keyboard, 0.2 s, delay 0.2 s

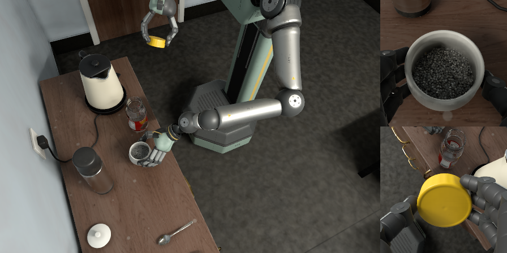R -82 687 766, -19 82 -54, -98 -17 10, 59, tips 0 -37 145, 23 27 146, 0 39 147, -23 33 147. L -130 959 439, -73 64 -22, -27 2 96, 81, tips 0 50 145, 23 -43 147, 0 -49 147, -23 -41 147. Camera 1009, 5 86 51, 100 -5 0

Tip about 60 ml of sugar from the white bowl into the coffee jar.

R> x15 L> d3 r28 w9 k2 e3 l3 x15
